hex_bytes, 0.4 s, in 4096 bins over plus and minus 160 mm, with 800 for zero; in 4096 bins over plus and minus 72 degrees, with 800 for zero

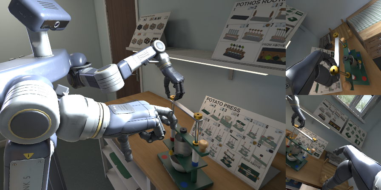R 2 235 329, 35 90 26, 81 -43 39, 96, tips 15 -12 123, 24 105 124, 7 106 126, -10 40 66, -21 39 60. L 122 319 772, -1 100 1, -69 -1 72, 24, tips 17 -27 124, 24 -66 124, 6 -67 125, -10 -41 58, -21 -40 53. Base. Camera 675, -2 37 93, 100 6 0

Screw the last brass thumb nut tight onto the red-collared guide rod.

7FF8018018008008000038008008008008008008008008008008008008008008007FD7FA7F780380155FB5182989C81D80A7D08058047A081280680C80B7FA7FF80F800800800
